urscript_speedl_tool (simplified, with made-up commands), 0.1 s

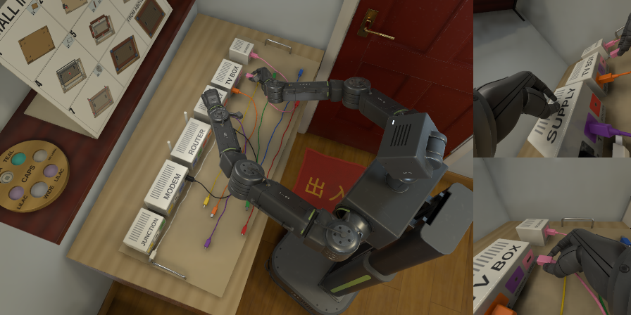R 103 1334 980, -65 68 33, 43 -3 90, 4, tips 12 28 104, 13 51 106, 6 38 53, -8 36 47, -19 35 43. L -56 1286 833, -13 88 45, 26 47 -84, 0, tips 13 -34 102, 13 -51 106, 5 -36 62, -8 -34 56, -18 -33 50. Base. Camera 1397, 3 91 41, 100 -3 0

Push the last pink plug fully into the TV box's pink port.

right: speedl(in_tool([0.000, 0.000, 0.000, 0.00, 0.00, 0.00]), a=5)
right: rq_move(255)
right: set_thumb([0.000, 0.023, -0.011])
right: set_index([0.004, -0.030, -0.020])
right: set_middle([0.000, 0.000, 0.000])
right: set_ring([0.000, 0.000, 0.000])
right: set_little([0.000, 0.000, 0.000])
left: speedl(in_tool([0.000, 0.000, 0.000, 0.00, 0.00, 0.00]), a=5)
left: rq_move(242)
left: set_thumb([0.000, 0.000, 0.000])
left: set_index([0.000, 0.000, 0.000])
left: set_middle([0.000, 0.000, 0.000])
left: set_ring([0.000, 0.000, 0.000])
left: set_little([0.000, 0.000, 0.000])
set_base([0.000, 0.000, 0.00])
